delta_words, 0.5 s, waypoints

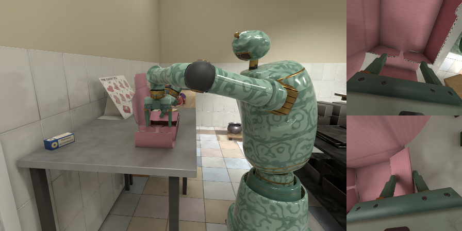R -62 264 1058, -47 88 -9, 4 12 99, 46. L -65 247 820, 1 100 0, 99 -1 -11, 90. Base. Camera 1131, 0 25 97, 100 0 0

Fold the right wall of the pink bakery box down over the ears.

R left 2 down 4 near 1 tipaway 0 close 1 L left 1 down 10 near 1 tipaway 0 open 1 B500500500
